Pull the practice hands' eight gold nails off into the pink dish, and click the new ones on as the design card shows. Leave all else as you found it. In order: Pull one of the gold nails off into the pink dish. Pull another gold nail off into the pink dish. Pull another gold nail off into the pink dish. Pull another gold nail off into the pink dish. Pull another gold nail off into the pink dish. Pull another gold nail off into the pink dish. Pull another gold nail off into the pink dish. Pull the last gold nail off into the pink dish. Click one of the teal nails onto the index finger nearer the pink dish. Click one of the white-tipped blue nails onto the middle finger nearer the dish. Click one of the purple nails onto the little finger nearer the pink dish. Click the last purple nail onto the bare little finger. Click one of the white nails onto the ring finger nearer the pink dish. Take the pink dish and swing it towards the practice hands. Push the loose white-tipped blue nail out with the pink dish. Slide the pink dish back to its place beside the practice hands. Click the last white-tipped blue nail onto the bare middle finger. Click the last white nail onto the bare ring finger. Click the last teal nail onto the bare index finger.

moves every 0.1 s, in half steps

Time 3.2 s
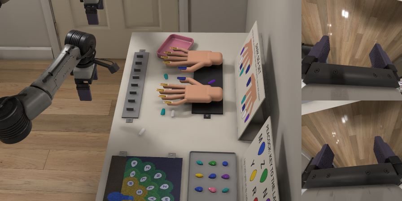C541 R433763568500600500489500401094e389729500 L434751658500600500489500401094e400718732

hold
R500496500 L500496500
R500484500e500484500 L500484500e500484500
R500466500e500466500 L500466500e500466500
R502452501e500454500 L500452500e500454500
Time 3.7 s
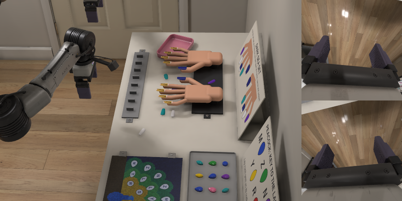C541 R433761568500600500489500401094e389726500 L434749658500600500489500401094e400715732

R502444501e500450500 L500444500e501450498
R500446500e500450500 L500446500e501450498
R500452500e500452500 L500452500e500452500
R500454500e500454500 L500454500e500454500
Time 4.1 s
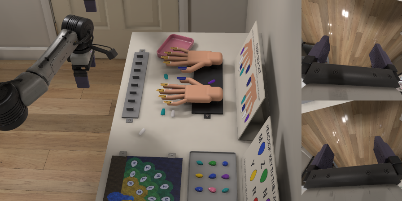C541 R433749568500600500489500401094e389715500 L434737658500600500489500401094e400704731

R500456500e500456500 L500456500e500456500
R500458500e500456500 L500458500e500456500
R500464500e498458499 L500464500e500458500
R500472500e499466497 L500472500e499464502
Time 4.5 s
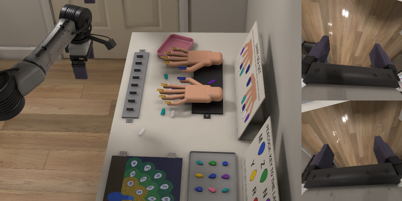C541 R433740568500600500489500401094e389706500 L434728658500600500489500401094e400695731

hold
hold
hold
hold
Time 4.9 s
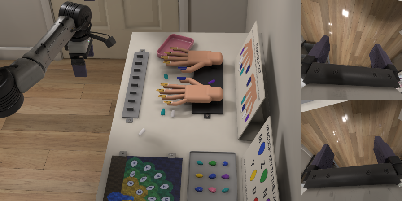C541 R433738568500600500489500401094e389704500 L434727658500600500489500401094e400693732

R500498500
B501500499
B507500491
B518500478
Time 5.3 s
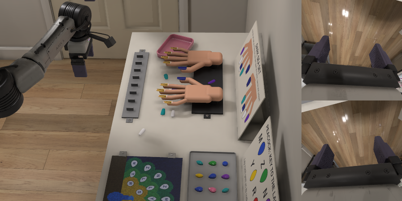C541 R433738567500600500488500401094e389704499 L434727658500600500488500401094e401693731

B532500462
B544501448
B553504438
B560507430
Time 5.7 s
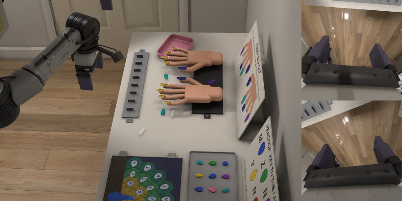C541 R442738549500600500475500403094e388704488 L456726638500600500475500403094e433693716

B564509425
B564512424
B561516426
B554518432
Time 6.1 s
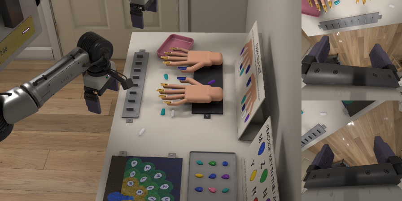C541 R452738523500600500454500411094e386704475 L485726607500600500455500411094e478693688

B546518440
B536516452
B525512466
B514507481
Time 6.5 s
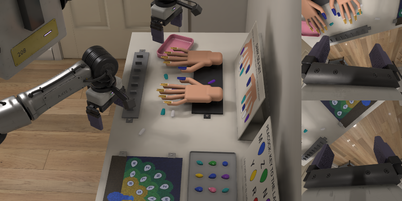C541 R455738509500600500443500418094e383704471 L499726588500600500443500418094e505693667

hold
hold
hold
hold
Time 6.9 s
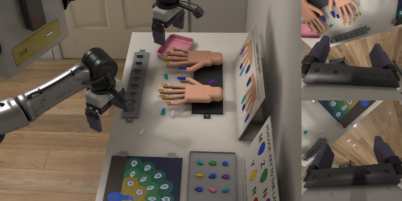C541 R455738507500600500441500419094e383704470 L500726586500600500441500419094e507693666

hold
hold
hold
L497512516500500500460
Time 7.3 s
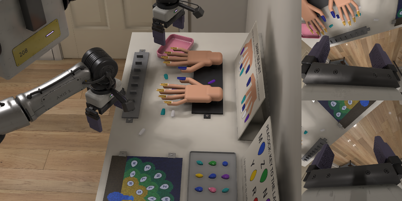C541 R455738507500600500441500419094e383704470 L501726586500600500441500419094e507693666

L493526534500500500460
L488544558500496500460
L485558575500490500460
L484566585500482500460
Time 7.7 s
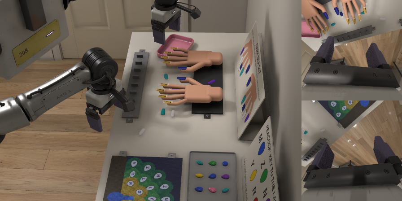C541 R455738507500600500441500419094e383704470 L499735596500600500444500417072e506698677

L484566587500476500460
L484564587500468500460
L484566587502462501467
L484566587502460501500
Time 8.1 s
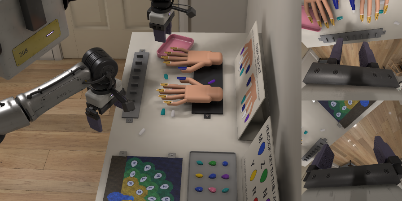C541 R455738507500600500441500419094e383704470 L495748614500600500463500407036e499706696

L484566587499462502500
L484566587500468500500
L483564585500476500500
L484558576500486500500
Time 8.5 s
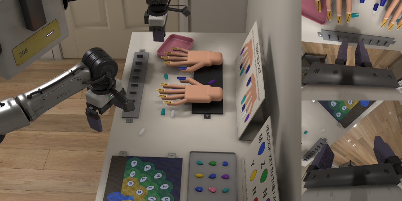C541 R455738507500600500441500419094e383704470 L492762632500600500486500401021e487712714

L488550569500492500500
L492538551
L494526532
L497512516
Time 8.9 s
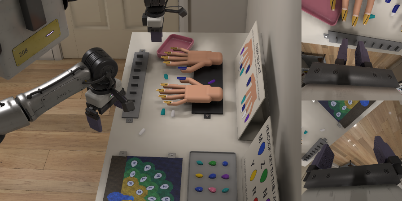C541 R455738507500600500441500419094e383704470 L489771643500600500489500401021e477713723

hold
hold
hold
L512510508
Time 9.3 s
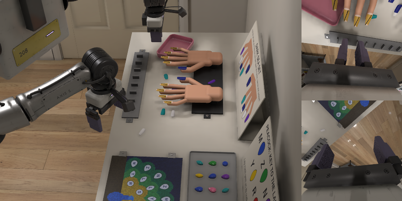C541 R455738507500600500441500419094e383704470 L489771644500600500489500401021e476713724

L527520517
L545534532
L557544540
L557552542
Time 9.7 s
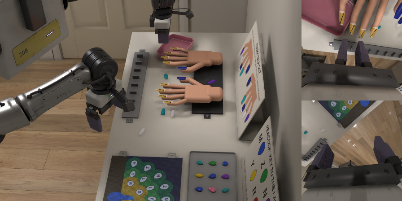C541 R455738507500600500441500419094e383704470 L498778650500600500489500401021e474713726

L549554536502500501500
L531552523
L516546512
L506538505
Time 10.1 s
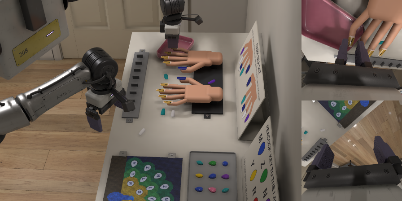C541 R455738507500600500441500419094e383704470 L505788655499600501489500401021e474714725

L502526501
L500512500
hold
L500500500
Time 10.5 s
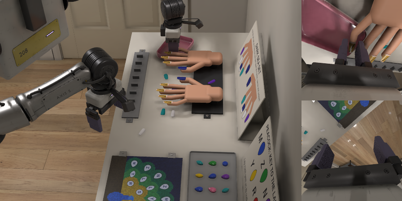C541 R455738507500600500441500419094e383704470 L505792656499600500489500401021e475714725

hold
L500500500500500500479
L500500500
hold
hold
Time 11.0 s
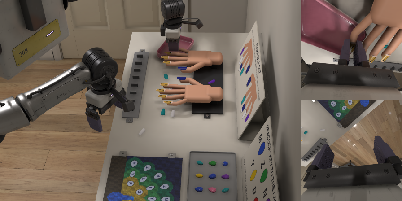C541 R455738507500600500441500419094e383704470 L505792656499600500489500401013e475714725

hold
L500496500
L500488500
L498470504
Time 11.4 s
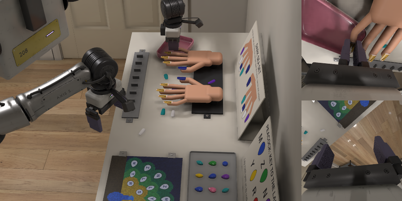C541 R455738507500600500441500419094e383704470 L505791656499600501489500401012e475714725

L496458514
Re501500498 L486474540e453498533
L478506561
L481540551
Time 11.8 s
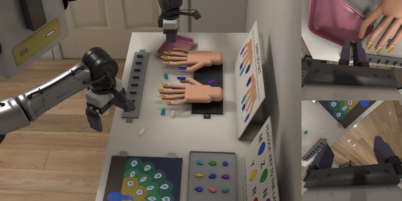C541 R455738507500600500441500419094e383704470 L503786663500600500489500401012e467714731

L489560528
L499554506
L500538500
L500518500
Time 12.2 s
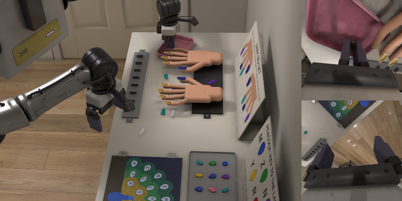C541 R455738507500600500441500419094e383704470 L502796666499600500489500401012e467714730

hold
hold
hold
L500514500
L500524500500500500510
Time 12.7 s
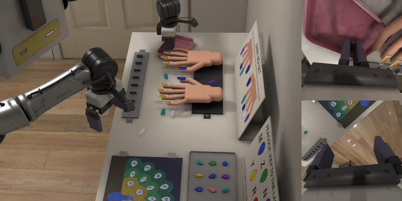C541 R455738507500600500441500419094e383704470 L501798666499600500489500401012e468714730

L500520500500500500509
hold
hold
L500496500
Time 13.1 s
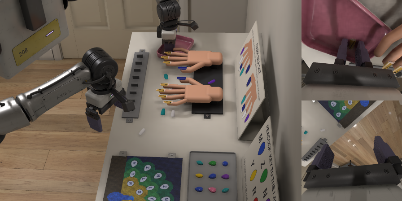C541 R455738507500600500441500419094e383704470 L501801666499600500489500401022e469714729

L500480500
L499456497
L498428486
L497414470
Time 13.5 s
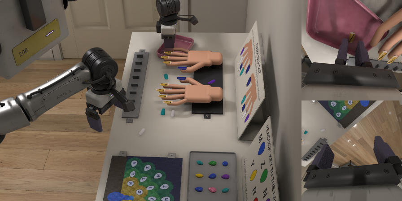C541 R455738507500600500441500419094e383704470 L501792665500600500489500401021e466713731

L495438440
L492476419498500499500
L491514425
L492536450
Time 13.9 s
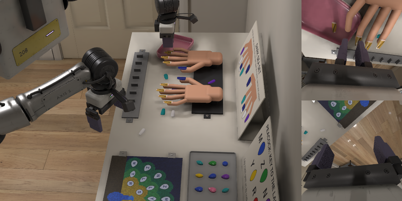C541 R455738507500600500441500419094e383704470 L500785651500600500489500401021e475714725

L495538478
L498530495
L500516500
hold
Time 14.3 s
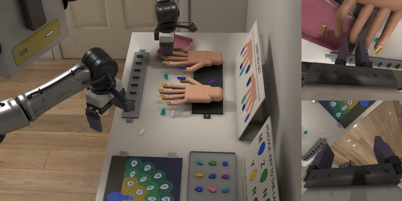C541 R455738507500600500441500419094e383704470 L499791649500600500489500401021e479715722

hold
hold
L500500500500500500479
hold
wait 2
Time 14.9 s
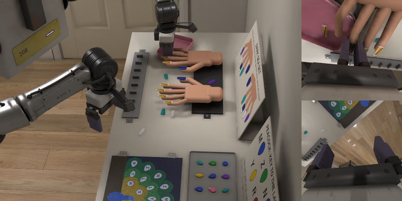C541 R455738507500600500441500419094e383704470 L499792649500600500489500401014e479715722

hold
L500502500
L500498500
L500492500
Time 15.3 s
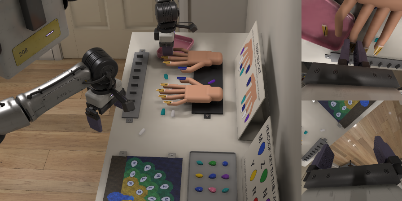C541 R455738507500600500441500419094e383704470 L499791649500600500489500401013e479715722

L501480503
L506464507
L517462525
L533470553
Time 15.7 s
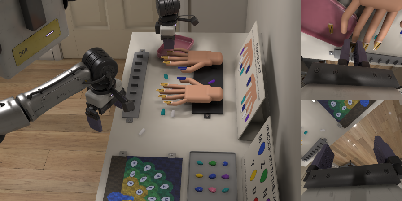C541 R455738507500600500441500419094e383704470 L502785652500600499489499401013e476714725

L542492570
L543520573e462502524
L534544555
L521556532
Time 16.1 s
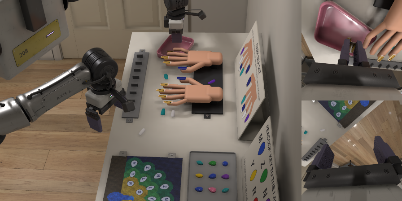C541 R455738507500600500441500419094e383705470 L509790665500600499489499401013e468714730

L507552512
L503542504
L500524500
L500510500
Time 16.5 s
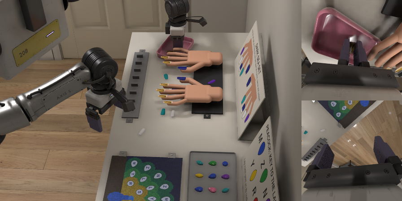C541 R455738507500600500441500419094e383704470 L510797666500600500489500401013e471714728

hold
hold
L500514500
L500524500500498500510
L498520499500500500509
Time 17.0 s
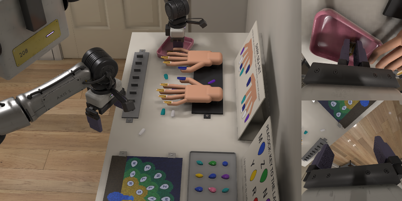C541 R455738507500600500441500419094e383704470 L510800666500600500490500401013e472715727

hold
hold
hold
hold
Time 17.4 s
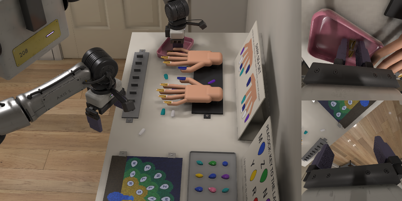C541 R455738507500600500441500419094e383704470 L510800666500600500489500401023e472715727

L500498500
L502480501
L501458498
L494430489
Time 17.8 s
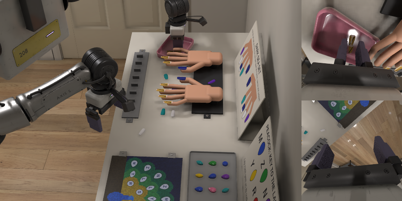C541 R455738507500600500441500419094e383704470 L510795666500600500489500401022e471714728

L483416475
L468434445
L456466420502498501500
L451494406
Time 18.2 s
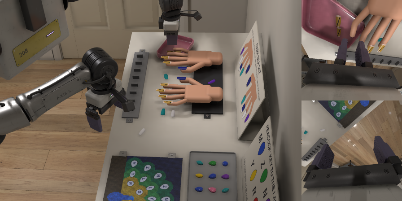C541 R455738507500600500441500419094e383704470 L503783653500600500490500401022e472714727

L454508414
L465524437
L477536460e538508465
L489536482e525500479
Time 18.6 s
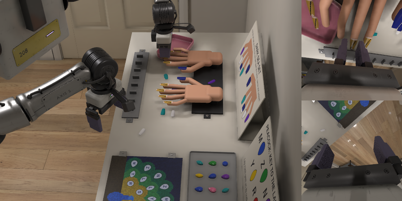C541 R455738507500600500441500419094e383704470 L496789641500600501490501400022e483716718

L496526494e512498488
L500514500e502504496
L499506502
hold
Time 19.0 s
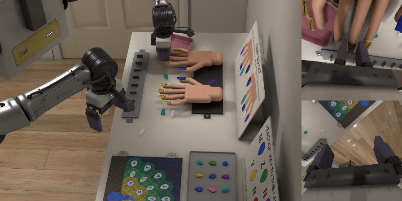C541 R455738507500600500441500419094e383704470 L496791641500600500490500400022e484716717

hold
L502500501500500500478
hold
L500500500
hold
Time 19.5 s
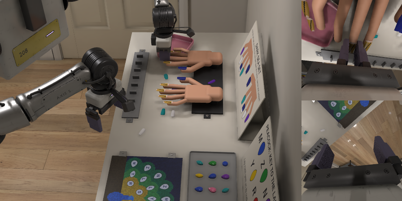C541 R455738507500600500441500419094e383704470 L496791641500600500490500401015e484716717

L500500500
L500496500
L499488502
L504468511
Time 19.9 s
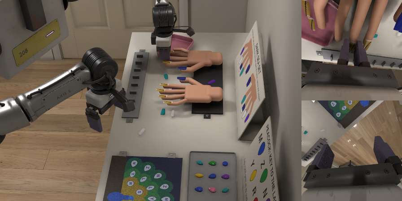C541 R455738507500600500441500419094e383704470 L496790641500600500490500400015e484716717

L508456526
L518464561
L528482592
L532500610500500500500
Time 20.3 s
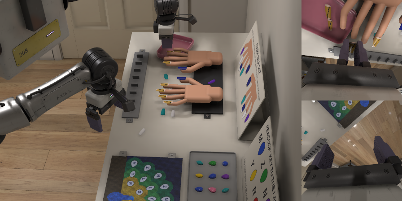C541 R455738507500600500441500419094e383704470 L500783653500600500490500400016e473714726

L531516605
L524544577e458500524
L514564546e489504504
L507562519e510506493
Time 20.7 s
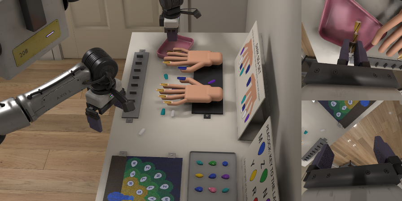C541 R455738507500600500441500419094e383705470 L505791669500600500490500401015e464713733

L503542504
L500522500
hold
L500502500
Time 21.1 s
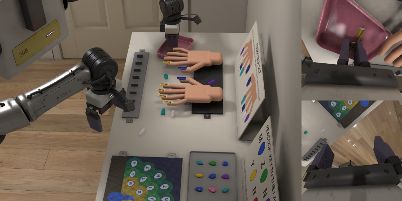C541 R455738507500600500441500419094e383704470 L505797670500600500490500401015e466714731

hold
L500502500
L500512500
L500524500500500500510
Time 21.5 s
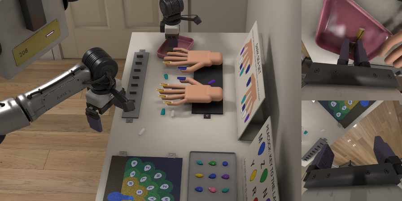C541 R455738507500600500441500419094e383704470 L505798670500600500490500401015e466714731

L500520500500500500506
hold
hold
hold
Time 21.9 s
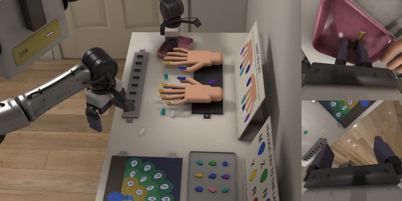C541 R455738507500600500441500419094e383704470 L505801670500600500490500401021e467714730

hold
L501496498
L500480500
L499460497
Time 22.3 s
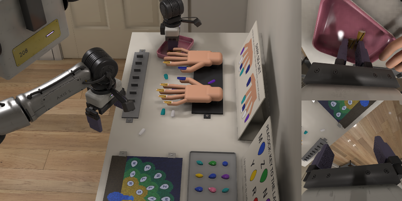C541 R455738507500600500441500419094e383704470 L505799670500600500490500401021e467714731

L498434490
L496418476
L491434443
L483462413
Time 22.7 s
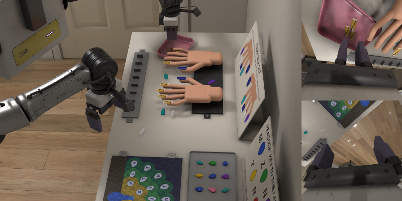C541 R455738507500600500441500419094e383704470 L504785665500600500490500401021e465713732

L479486393
L480496391
L480504400
L482512412e572508432
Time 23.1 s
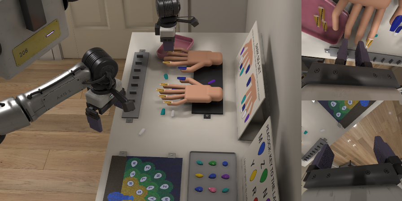C541 R455738507500600500441500419094e383704470 L500783643500600500490500401021e481715719

L487526434e556502442
L494534460e536506457
L497536483
L497528496
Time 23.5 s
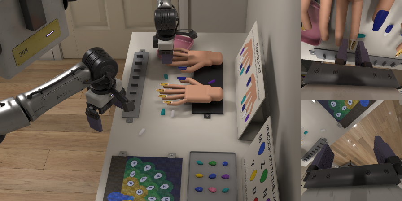C541 R455738507500600500441500419094e383704470 L498789633500600500490500400021e490716710

L500514500
hold
L500500500
hold
hold
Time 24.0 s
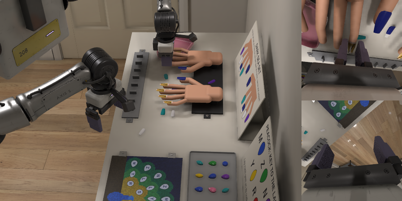C541 R455738507500600500441500419094e383704470 L498791633500600500490500401021e490717709

hold
L500500500500502500479
hold
L500500500500500500500
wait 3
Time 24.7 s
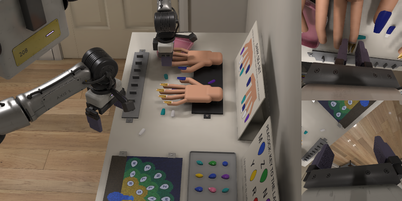C541 R455738507500600500441500419094e383704470 L498791633500600500489500401021e490717709

hold
L500500500
hold
hold
L500498500
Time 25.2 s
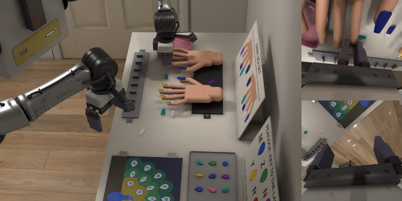C541 R455738507500600500441500419094e383704470 L498791633500600500489500401014e490717710

L500492500
L502478505
L506460516
L516458541
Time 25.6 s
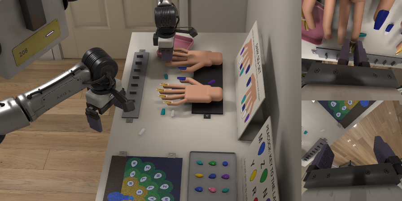C541 R455738507500600500441500419094e383704470 L499786635500600500489500401014e488716712

L530472573
L538488599
L540496607
L541504605
